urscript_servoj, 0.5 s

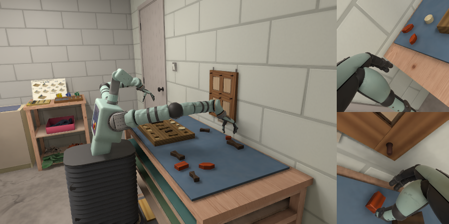R joints 109 57 -98 46 104 -69 68, 757 -383 66, 0 0 -100, 87 -50 0, 49, tips 13 9 105, 18 70 106, 3 70 105. L joints 96 116 -74 103 131 -67 13, 499 459 145, -1 -1 -100, -97 25 0, 81, tips 13 10 103, 18 -89 104, 3 -90 105. Torso joints 140. Base. Camera -112 -1420 568, 38 89 -27, 91 -40 -3
servoj([1.9067, 0.9891, -1.7127, 0.8112, 1.8212, -1.2009, 1.1888]) # right
rq_move(101) # right
set_thumb([0.013, 0.009, 0.105]) # right
set_index([0.018, 0.070, 0.106]) # right
set_middle([0.003, 0.070, 0.105]) # right
servoj([1.6731, 2.0280, -1.2856, 1.7922, 2.2949, -1.1771, 0.2295]) # left
rq_move(0) # left
set_thumb([0.013, 0.010, 0.103]) # left
set_index([0.018, -0.089, 0.104]) # left
set_middle([0.003, -0.090, 0.105]) # left
set_torso([0.140])
set_base([0.000, 0.000, 0.0000])

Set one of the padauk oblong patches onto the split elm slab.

servoj([1.8956, 0.9813, -1.7145, 0.8005, 1.8083, -1.1858, 1.1936]) # right
set_middle([0.003, 0.071, 0.105]) # right
set_base([0.000, 0.000, 0.0001])
